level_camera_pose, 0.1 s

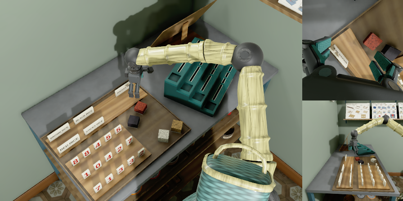R -78 1217 1012, 0 99 11, -13 11 -98, 112. Base. Camera 1337, 0 80 60, 100 0 0
R480804503500599511487511402112 B500500500

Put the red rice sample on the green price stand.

R482808496500600506475506403112
